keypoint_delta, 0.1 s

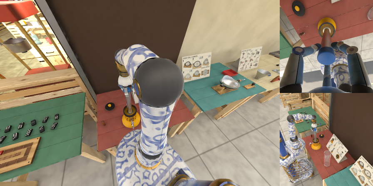R -86 468 432, -1 100 1, 88 1 -48, 33, tips 0 -25 146, 24 9 147, -19 15 146. Base. Camera 873, 0 74 67, 100 0 0

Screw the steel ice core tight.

R501502501515501497485500504t500518492i470494486m516481489 B500500500
